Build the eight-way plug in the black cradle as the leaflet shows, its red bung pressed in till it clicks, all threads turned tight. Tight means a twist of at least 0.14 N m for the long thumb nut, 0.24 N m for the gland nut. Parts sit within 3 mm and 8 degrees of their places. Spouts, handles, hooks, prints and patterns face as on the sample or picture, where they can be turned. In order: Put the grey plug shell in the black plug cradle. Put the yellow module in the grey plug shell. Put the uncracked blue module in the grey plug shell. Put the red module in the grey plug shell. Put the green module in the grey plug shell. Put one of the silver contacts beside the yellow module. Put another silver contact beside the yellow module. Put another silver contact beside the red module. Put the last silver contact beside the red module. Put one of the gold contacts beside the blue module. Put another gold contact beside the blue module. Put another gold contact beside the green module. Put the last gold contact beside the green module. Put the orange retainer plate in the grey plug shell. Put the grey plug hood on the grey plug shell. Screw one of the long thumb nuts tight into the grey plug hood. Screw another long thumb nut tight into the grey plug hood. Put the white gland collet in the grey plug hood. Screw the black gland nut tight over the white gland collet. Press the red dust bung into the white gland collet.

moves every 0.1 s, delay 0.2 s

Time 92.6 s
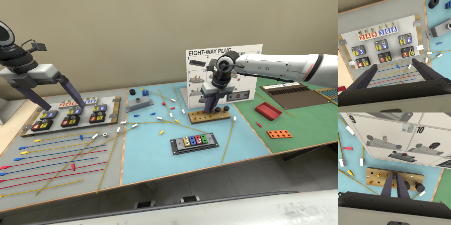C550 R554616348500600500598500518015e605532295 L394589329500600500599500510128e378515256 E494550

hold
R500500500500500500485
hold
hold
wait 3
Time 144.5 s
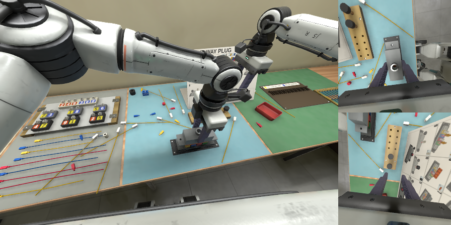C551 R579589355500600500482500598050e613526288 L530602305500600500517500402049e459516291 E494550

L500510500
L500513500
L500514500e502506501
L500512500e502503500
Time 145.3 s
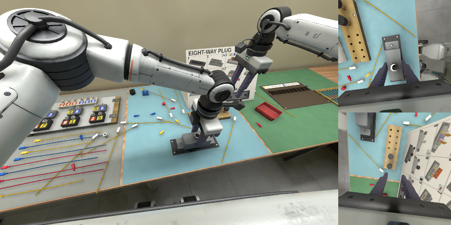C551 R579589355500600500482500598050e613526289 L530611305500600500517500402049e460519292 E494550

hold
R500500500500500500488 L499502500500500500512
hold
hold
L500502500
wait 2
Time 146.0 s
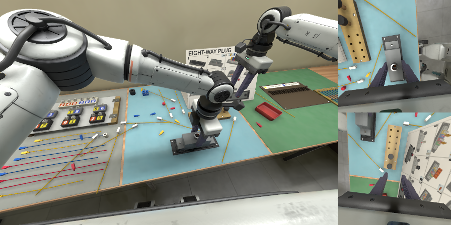C550 R579589355500600500482500598042e613526289 L530611305500600500518500402059e460519292 E494550

L500499500
L500498500
L500493500
L500486500
L498477500
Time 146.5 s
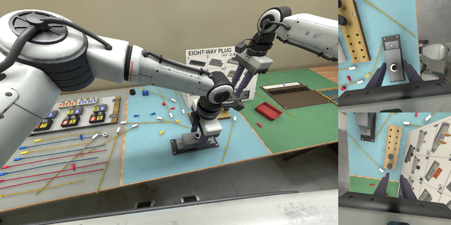C551 R579589355500600500482500598038e613526288 L530611305500600500518500402061e460520292 E494550

R499501499500499500500 L494469500
R493505495500497500500 L484468501e482481498
R485510490500495500500 L471473502e470479498
R477518485500491500500 L459481503e459482498
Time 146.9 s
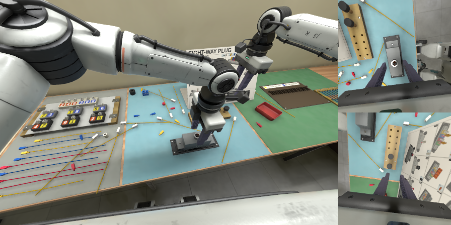C551 R579589355500600500481500598038e613526288 L529602305500600500518500402061e458515291 E494550

R470526481500488500500 L450489504e452489498
R473532482500487500500 L445495504e449494496
R481535487500488500500 L444497504e449495492
R489531493500492501500 L444497504e450497489
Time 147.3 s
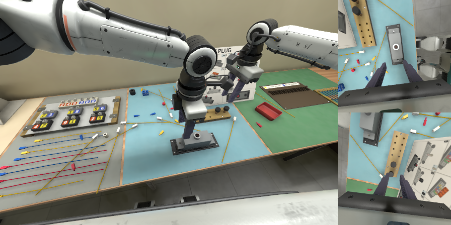C550 R570596349500600500469500595038e614529288 L512593306500600500518500402061e441508291 E494550

R495523497499496501500 L445497504e451499486
R499514499 L445497505e453500483
R500507500 L444497505e454502480
L444496504e456503477
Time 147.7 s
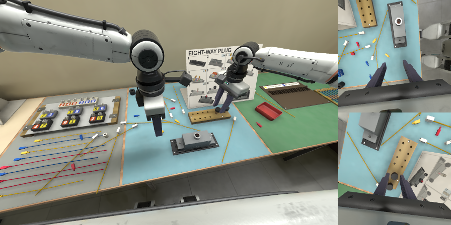C551 R564609345500600500457500590038e613533289 L488592308501600500518500402061e418506286 E494550

L445496504e459505475
R500500500 L445497504e462506473
L446497504e466506472
L454497503
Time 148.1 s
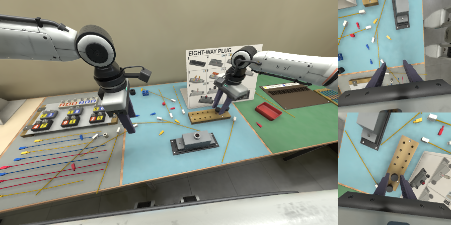C550 R564611345500600500457500590038e613534289 L464590310501600500517500402061e398508275 E494550

L465498502
L477499502
L489500502
L497500501
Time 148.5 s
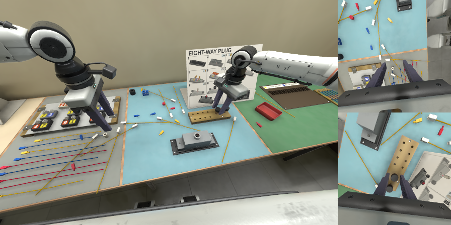C550 R564611345500600500457500590038e613534289 L444589311501600500517500402061e385511264 E494550

hold
L500500500
hold
hold
R500500500500500500462
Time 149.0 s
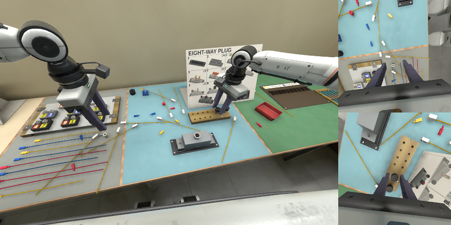C551 R564611345500600500457500590038e613534289 L441589311500600500518500402061e384512263 E494550

hold
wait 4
R500499500
R500498500
R500491500500499500500
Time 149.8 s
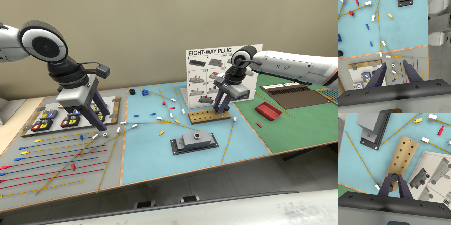C551 R564611345500600500457500590025e613534289 L441589311500600500518500402061e384512263 E494550

R499481499500498500500
R494473494500494500500
R485469487500488500500
R475471479500485500500
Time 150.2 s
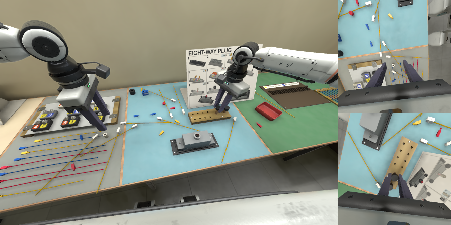C551 R564607345500600500456500590025e613533289 L441589311500600500518500402061e384512263 E494550

R466479471500484500500
R460486466500483500500
R459489465499483500500e487490509
R459489465499484500500
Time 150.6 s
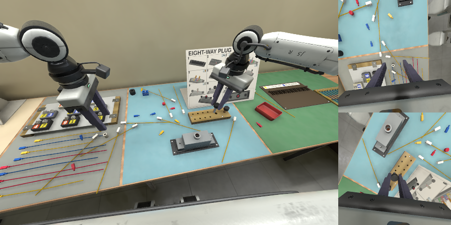C550 R554595337500600501438499579025e613528289 L441589311500600500518500402061e384512263 E494550

R458489464499484500500
R458490464499484500500
R458490465499483501500
R460494466500483501500
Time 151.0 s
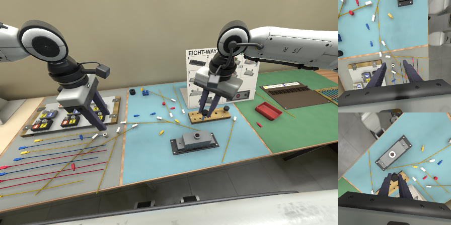C551 R536590321501600500421500561025e606524294 L441589311500600500518500402061e384512263 E494550

R463501468500483501500
R471512475499483500500e474501512
R481524484499485500500e483508509
R490528492500490501500e493512505 L500500500
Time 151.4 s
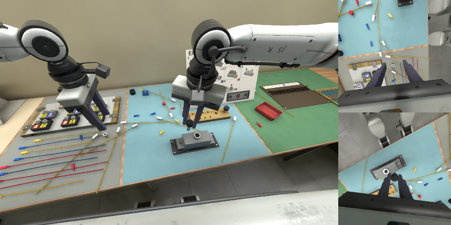C550 R519588306500600501408500538025e593522300 L441589311500600500518500402061e384512263 E494550

R496525497500495501500
R499517500500498500500
R500510500
R501505500
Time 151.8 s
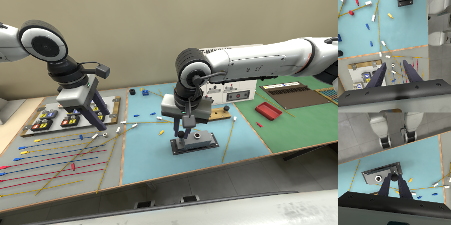C551 R513599301500600500403500523025e588526303 L441589311500600500518500402061e384511263 E494550

R501502500
hold
hold
hold
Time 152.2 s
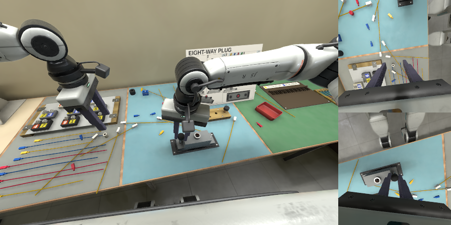C551 R513602301500600500403500522025e588528303 L441588311500600500518500402061e384511263 E494550

R500500500
R499502500
R499504500
R500505500
R500505500
R500504500
R500502500
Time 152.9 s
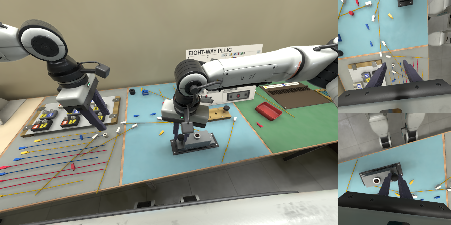C551 R513603301500600500403500522025e587528304 L441588311500600500518500402061e384511263 E494550

hold
hold
R500501500500508500500
R500501500500518500500
R500501500500532500500
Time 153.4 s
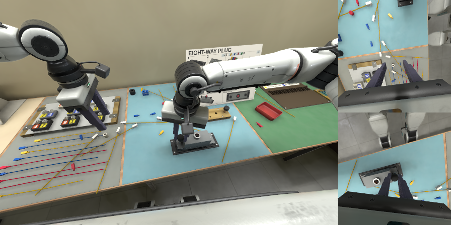C550 R513604301500600500403500522025e588529304 L441588311500600500518500402061e384512263 E494550

R500501500500545500500
R500501500500551500500
R500501500500552500500e499497500
R500501500500552500500
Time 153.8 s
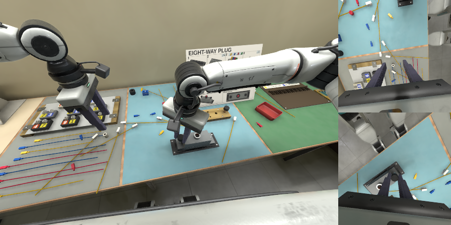C550 R513604301500600500422500563025e588529304 L441588311500600500518500402061e384512263 E494550

R500501500500552500500
R500501500500551500500
R501501500500551500500e500495499
R501501500500552500500
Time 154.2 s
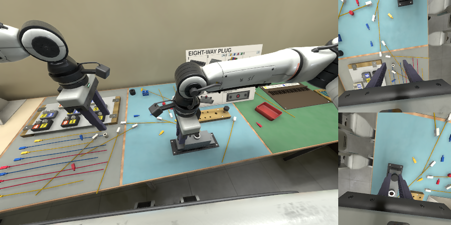C550 R513604302500600500489500599025e587528304 L441589311500600500518500402061e384512263 E494550

R501501500500552500500
R501501500500551500500
R500501499500551500500
R500501499500551500500
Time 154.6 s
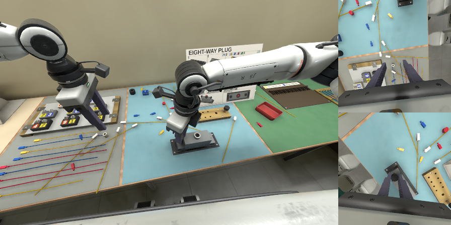C551 R513604302500600500561500579025e588526303 L441588311500600500518500402061e384511263 E494550

R500501499500551500500
R500501500500552500500e499496500
R500501500500552500500
R500501500500551500500
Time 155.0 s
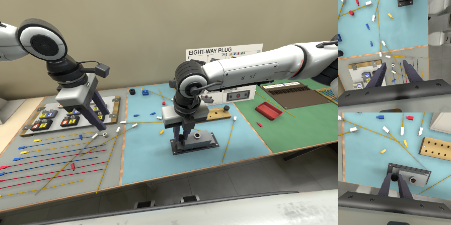C551 R513604302500600500599500514025e587526303 L441588311500600500518500402061e384511263 E494550

R500501500500551500500
R500501499500551500500e498497500
R499501500500549500500
R499501500500538500500
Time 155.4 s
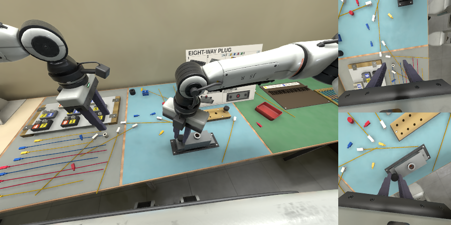C550 R513604302500600500580500441025e587525303 L441589311500600500518500402061e384512263 E494550

R499501500500525500500
R499501500500512500500
hold
hold
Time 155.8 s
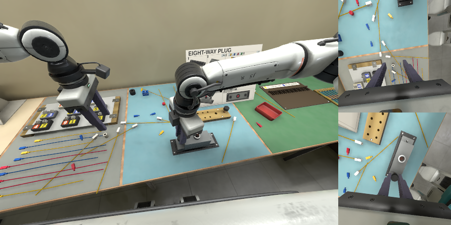C550 R513604302500600500535500406025e587524303 L441589311500600500518500402061e384512263 E494550

R500501500500500500511
R500500500500499500500
R500500500500492500500
R500500500500482500500
R500499501500467500500e499500500
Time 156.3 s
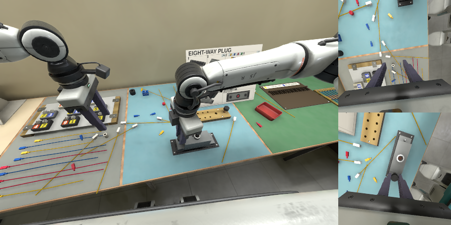C550 R513604301500600500532500405029e587524303 L441589311500600500518500402061e384512263 E494550

R500499501500455500500
R500500500500449500500
R500500500500448500500
R500500500500448500500e501501500
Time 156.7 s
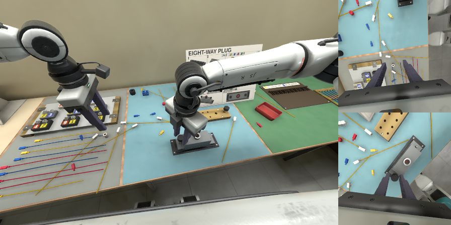C551 R513604302500600500571500430036e587525303 L441589311500600500518500402061e384512263 E494550

R500500500500448500500
R500500500500448500500
R500500500500448500500
R500500500500449500500
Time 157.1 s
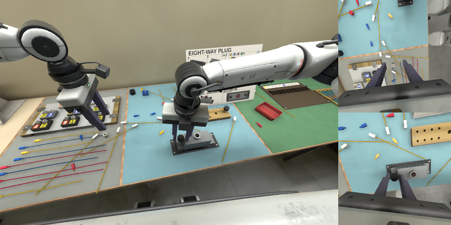C551 R513604301500600500600500500036e587526303 L441589311500600500518500402061e384512263 E494550

R500500500500449500500e501500500
R500500500500448500500
R500500500500448500500
R500500500499448500500
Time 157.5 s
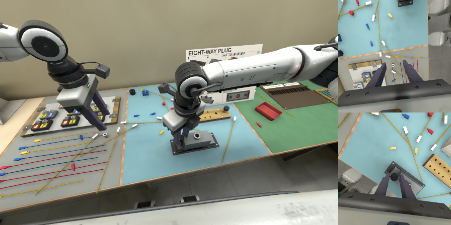C551 R513604301500600500571500570036e588527303 L441589311500600500518500402061e384512263 E494550

R500500500499448500500
R500500500500448500500e499501500
R500500500500448500500
R500500500500448500500
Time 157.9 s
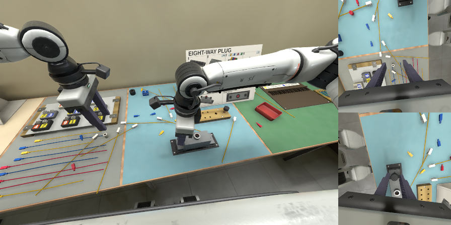C551 R513604301500600500501500600036e588529304 L441589311500600500518500402061e384512263 E494550

R500500500500449500500
R500500500500449500500e500499500
R500500500500448500500
R500500500500448500500
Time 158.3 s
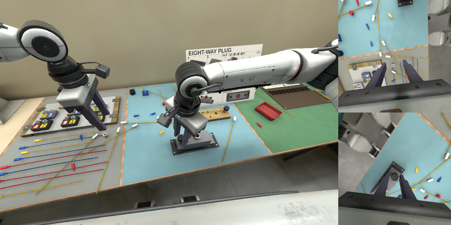C551 R513604301500600500430500572036e588529304 L441589311500600500518500402061e384512263 E494550

R500500500500448500500
R500500500500448500500
R500501500500448500500
R500501500500448500500e499499500
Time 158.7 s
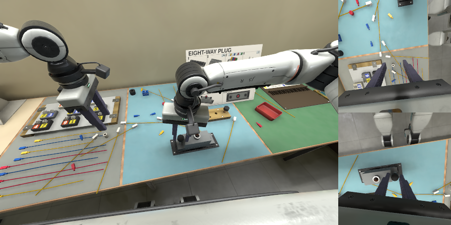C551 R513604301500600500400500501036e588530304 L441589311500600500518500402061e384512263 E494550

R500500500500449500500
R500499500500449500500
R500500500500450500500
R500500500500462500500
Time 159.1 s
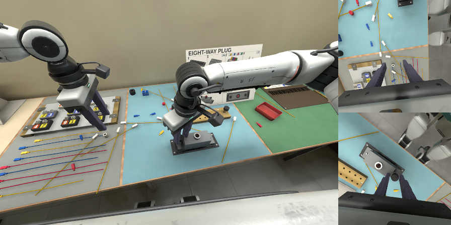C551 R513604301500600500428500431036e588530304 L441589311500600500518500402061e384512263 E494550

R500500500500476500500
R500500500500488500500
hold
hold
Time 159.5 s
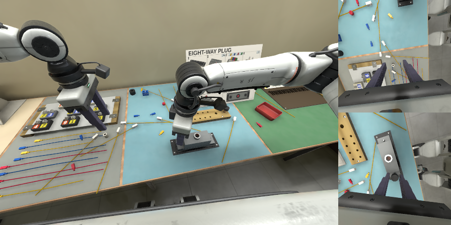C551 R513604301500600500477500403036e588531304 L441589311500600500518500402061e384512263 E494550

R500500500500500500464
R500500500500502500500
R500501500500509500500
R500501500500518500500
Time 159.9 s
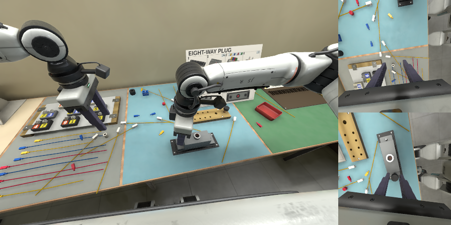C551 R513604301500600500480500402035e588532304 L441589311500600500518500402061e384512263 E494550

R500502500500532500500e498497500
R500502500500545500500
R500502500500551500500
R500502501500552500500
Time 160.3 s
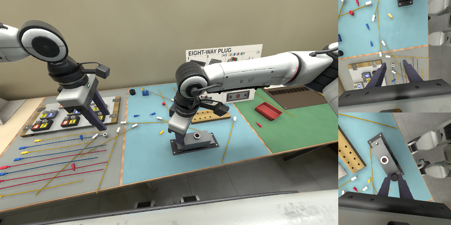C550 R513604301500600500446500416025e588531304 L441589311500600500518500402061e384512263 E494550

R500502501500553499500
R500502501500553499500e500496500
R501502500500552500500
R501502500500552500500
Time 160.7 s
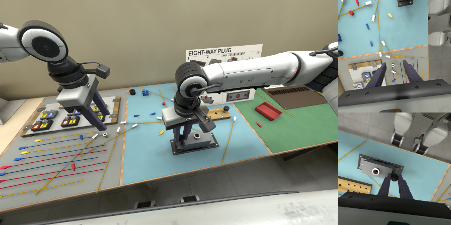C550 R513604302500600500402500478025e588531304 L441589311500600500518500402061e384511263 E494550

R501502500500552499500
R501502500500552500500
R501502501500553500500
R501502500500553500500
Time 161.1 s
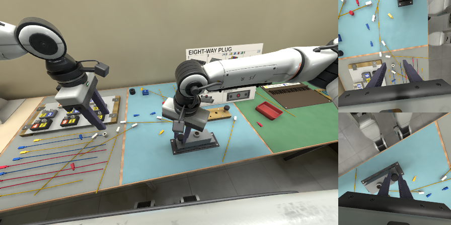C550 R513603301500600500415500553025e588529304 L441588311500600500518500402061e384511263 E494550

R501502500500552500500e499496500
R501502500499552500500
R501502500500552500500
R501502500500552500500
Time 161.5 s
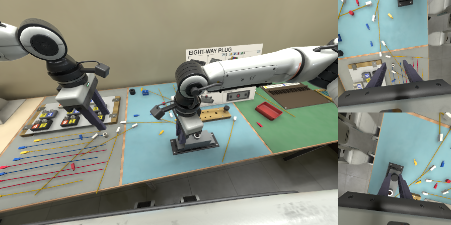C551 R513604302500600500477500597025e588529303 L441588311500600500518500402061e384512263 E494550

R501502500500552500500
R501502500500552500500e499498500
R501502499500552500500
R500502499500552500500
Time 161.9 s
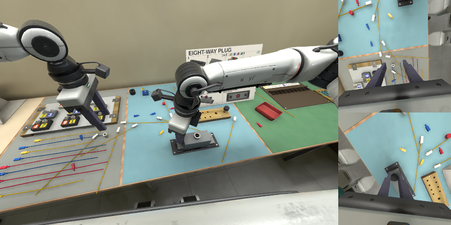C550 R513604302500600500553500585025e588528304 L441589311500600500518500402061e384512263 E494550

R500502499500552500500e499498500
R500502499500552500500
R500502499500552500500
R500502499500552500500
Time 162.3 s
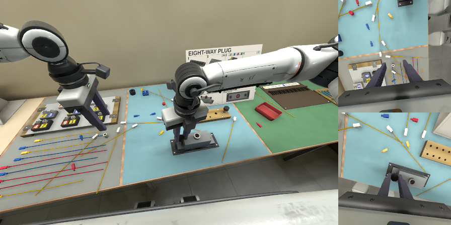C550 R513604302500600500597500523025e587527304 L441589311500600500518500402061e384512263 E494550

R500502499500552500500e500497500
R500502500500552500500
R500502500500551500500
R500502500500549500500e499495499
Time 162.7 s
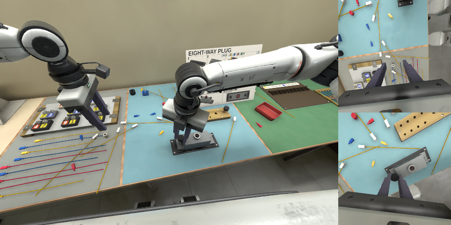C550 R513605302500600500585500447025e587527303 L441589311500600500518500402061e384512263 E494550

R499502500500538500500
R499501500500525500500
R500501500500513500500
hold
